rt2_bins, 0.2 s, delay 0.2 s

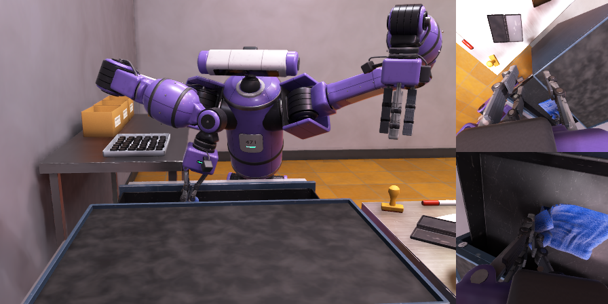R 504 -133 75, 7 -30 -95, -23 92 -31, 3. L 545 405 318, 0 0 -100, 96 -26 0, 50. Camera 1583 181 521, -95 -17 -26, -18 98 0

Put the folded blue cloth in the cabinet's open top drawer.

0 131 114 118 120 126 128 255 128 128 128 128 128 128 156
